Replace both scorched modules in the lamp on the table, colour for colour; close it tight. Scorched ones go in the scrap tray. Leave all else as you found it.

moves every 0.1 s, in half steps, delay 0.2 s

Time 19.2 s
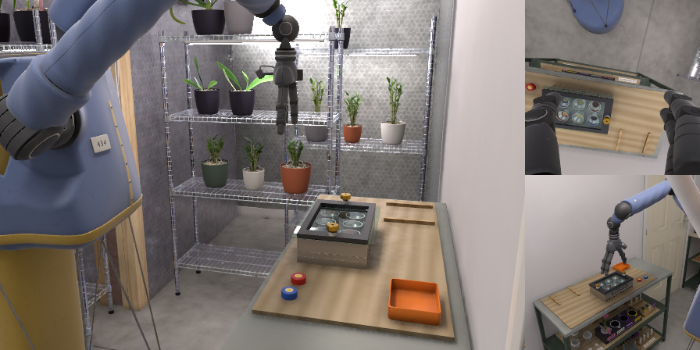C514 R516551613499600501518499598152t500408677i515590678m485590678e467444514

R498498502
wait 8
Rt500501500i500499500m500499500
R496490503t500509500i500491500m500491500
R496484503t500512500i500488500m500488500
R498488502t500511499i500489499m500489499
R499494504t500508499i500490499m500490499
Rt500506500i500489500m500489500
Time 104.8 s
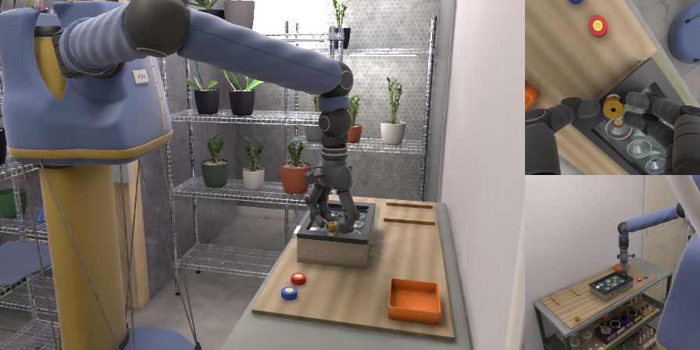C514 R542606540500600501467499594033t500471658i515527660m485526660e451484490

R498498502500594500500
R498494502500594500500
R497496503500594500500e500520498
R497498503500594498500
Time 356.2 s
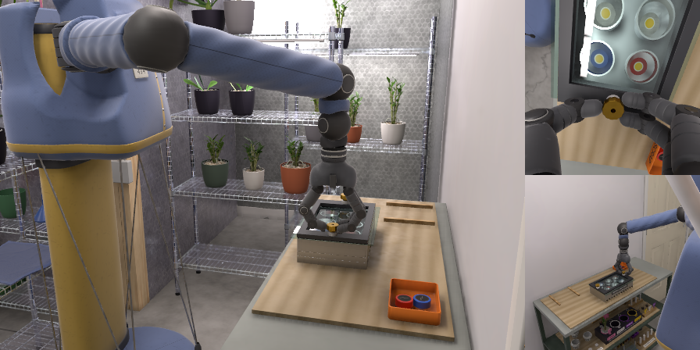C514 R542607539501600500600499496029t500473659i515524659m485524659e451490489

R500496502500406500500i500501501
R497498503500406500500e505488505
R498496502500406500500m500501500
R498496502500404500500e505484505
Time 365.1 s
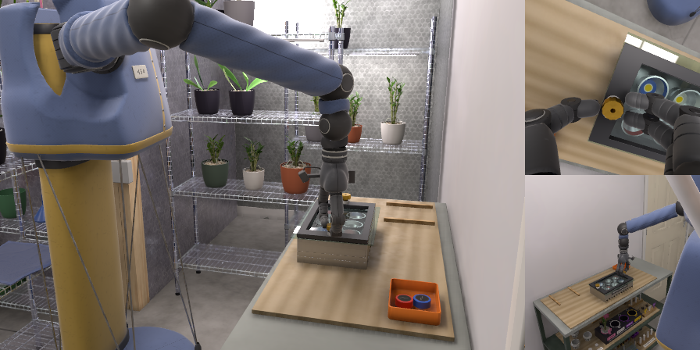C514 R542607539500600500471500596033t500471658i515526660m485527660e453479492

R498496502500402500500
R498498502500412500500e508484508
R498496502500448500500
hold
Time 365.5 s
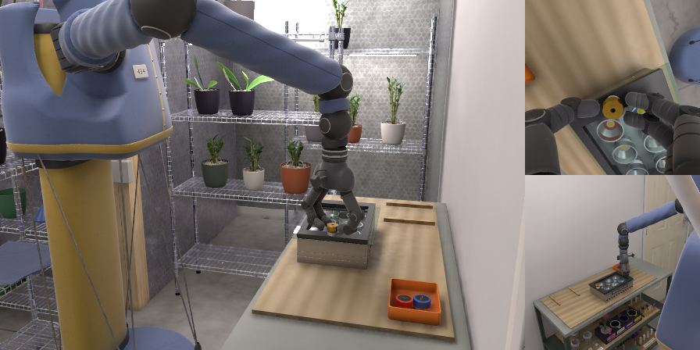C514 R542607539500600500419499559033t500471658i515526660m485527660e455473494

R497498503500498500500
R498498502
hold
Rt500506500i500495500m500495500
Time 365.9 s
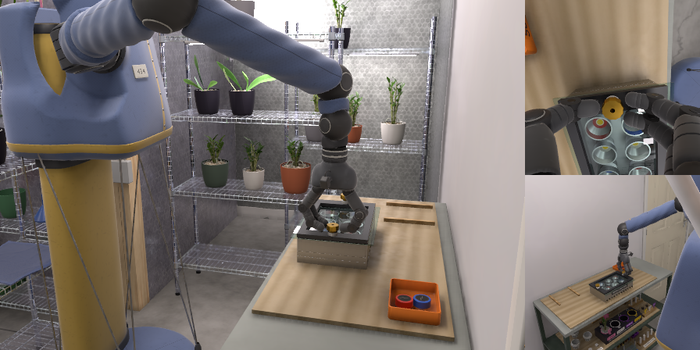C514 R542607539500600501411499546033t500471658i515526660m485527660e455473494

Rt500513500i500489500m500488500
Rt500505501i500496501m500495500
Rt500501499i500500499m500500499
Rt500505496i500499498m500498497
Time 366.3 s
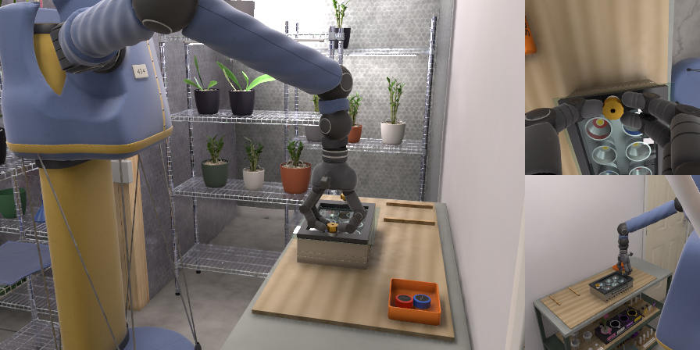C514 R542607539500600501411499546020t500477659i515520660m485521661e455473494

Rt500510494i500494496m500493496
R497496503498508500500t500510494m500493496
R497496503498544500500t500512494i500492497m500491496
R497494503500578498500t500512495m500491497
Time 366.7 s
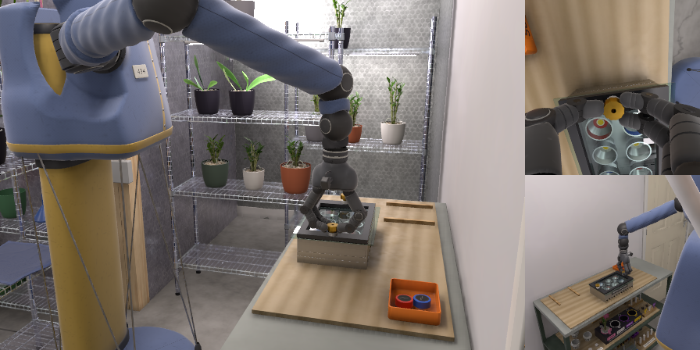C514 R542607539499600500413499549018t500479657i515518658m485519658e455473494

R497494503500592498500t500512495m500492498e494528491
R497496503500598498500
R497496505500598500500t500512494e497522495
R497496505500596500500i500493497
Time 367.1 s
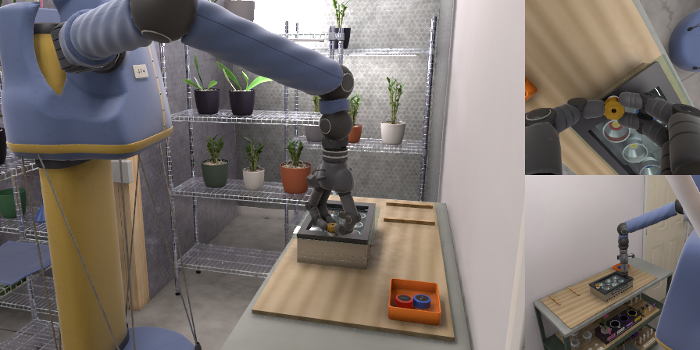C514 R542607539500600500460500591016t500479658i515517658m485518659e454478492

R497496505500596500500
R497496505500598498500e494524493
R499496504498598498500
R501496504500598500500
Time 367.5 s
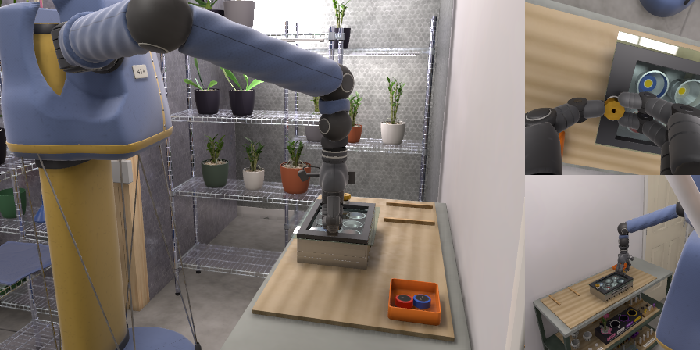C514 R541607539500600501530499595016t500479658i515516658m485519659e452482490

R501496504500598500500e500526498
R501496504500598500500
R504496501500600500500t500513494i500496499m500486495e502518502
R505496497500584500500
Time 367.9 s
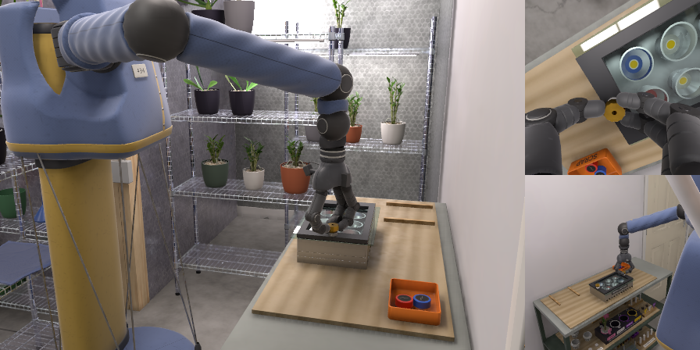C514 R541607540500600500585500552015t500480658i515512657m485522660e451487490

R505496495500548500500i500501500m500483493
Ri500498499m500485493
hold
R503496497
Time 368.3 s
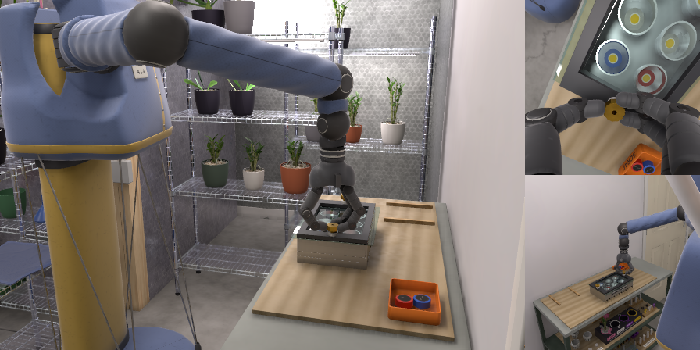C514 R541607540500600500599500517015t500480658i515514658m485521660e451488489

Rt500508496i500498499m500491496
Rt500501500i500499500m500498500
Rt500499500i500501500m500501500
Rt500498500i500503500m500503500
Rt500498500i500504500m500504500
Rt500495500i500509501m500506500
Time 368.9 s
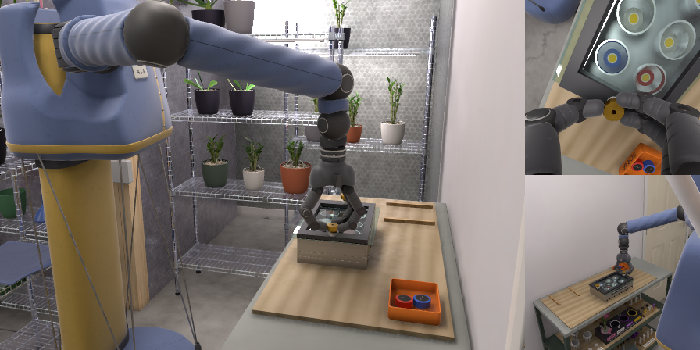C514 R541607540500600500599500517019t500477659i515515658m485522661e451488489

Rt500486500i500519501m500513502
Rt500483506i500525508m500516509
Rt500488508i500517510m500512508
Rt500495506i500507508
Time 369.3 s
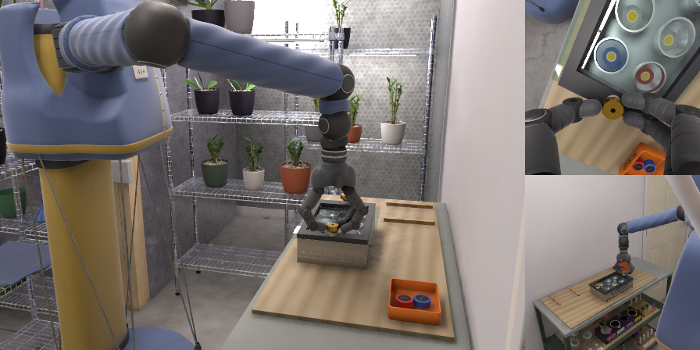C514 R542607539500600501599500516041t500467659i515529660m485532662e451488489

Ri500500503
hold
hold
hold
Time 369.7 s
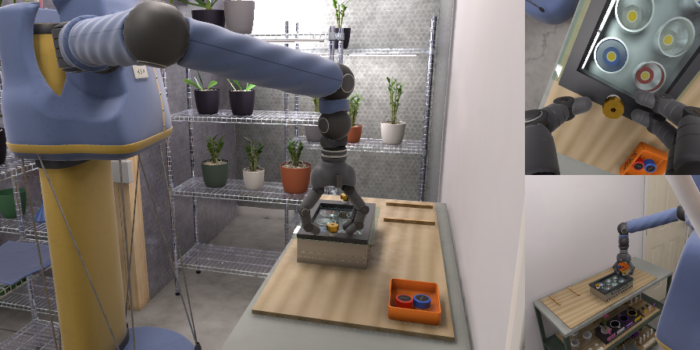C514 R542607540500600501599500516059t500459667i515541669m485540669e451488489

R498492502
R498476502t500498500e503472503
R495452503500498500500t500499501e498450502
R489426505498492500500e492450500
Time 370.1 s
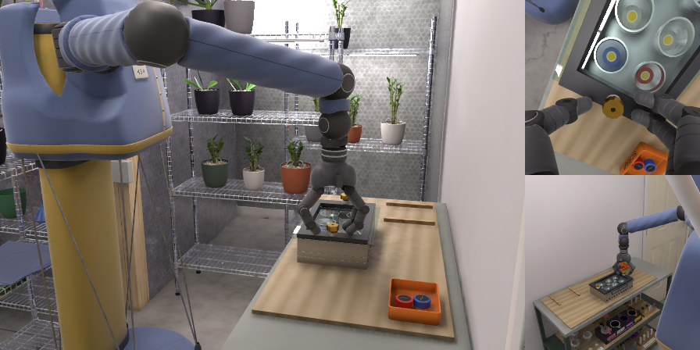C514 R542606540500600501599500516059t500459667i515541669m485540669e451486490

R476414510500482500500e477458491
R454406514500464500500e464456484
R437406518500452500500e454458480
R427412521498450502500e450460478
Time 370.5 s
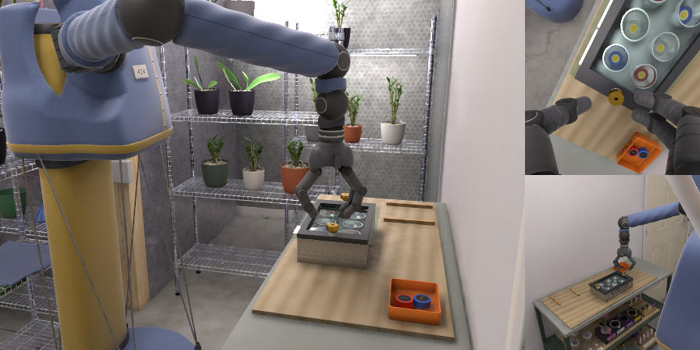C514 R538590541501600500597499526060t500458668i515541669m485540669e445474487

R429422522498454502500e455462483
R445442519500466502500e465458491
R466462512501480504500e479460499
R483482506501492504500e492480502
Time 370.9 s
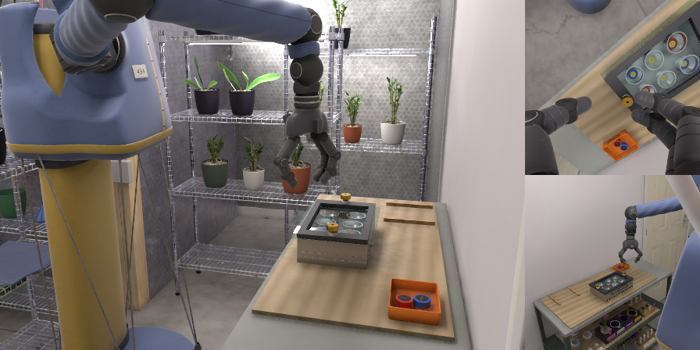C514 R523572544501600500581499558060t500458668i515541669m485540669e435464483

hold
hold
R498498502500500500500
hold
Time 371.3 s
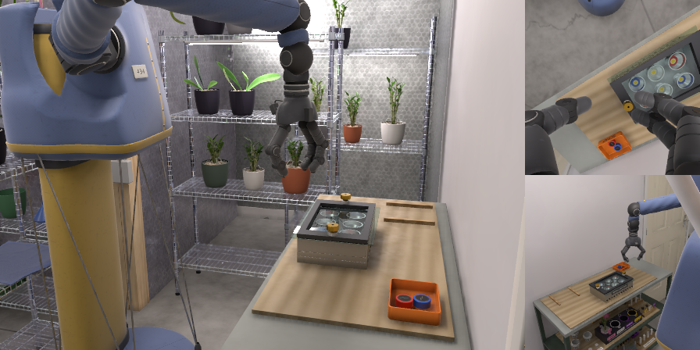C514 R520569545500600500578500563060t500458668i515541669m485540669e434461484

hold
R499496504
hold
hold
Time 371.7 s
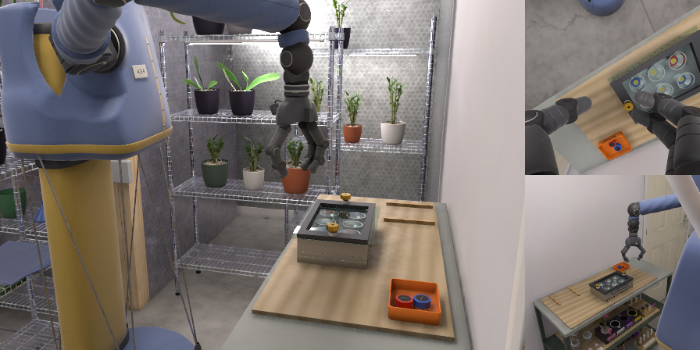C514 R520569545500600500578500563060t500458668i515541669m485540669e434461484

hold
hold
hold
hold
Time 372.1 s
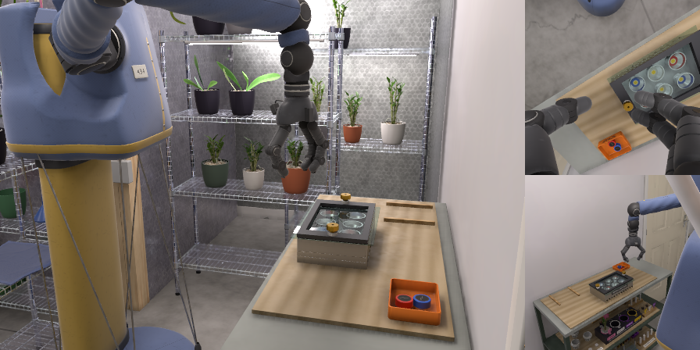C514 R520569545500600500578500563060t500458668i515541669m485540669e434461484

hold
hold
hold
hold
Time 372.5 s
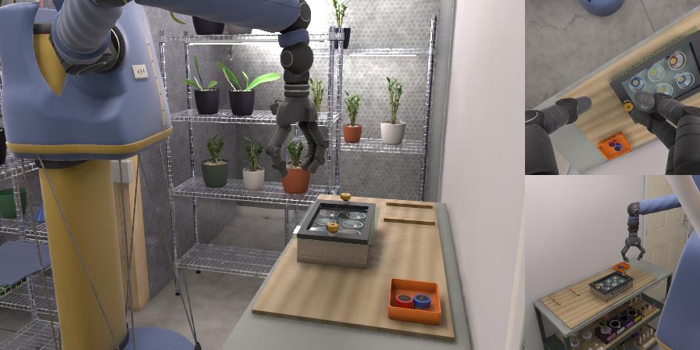C514 R520569545500600500578500563060t500458668i515541669m485540669e434461484

done
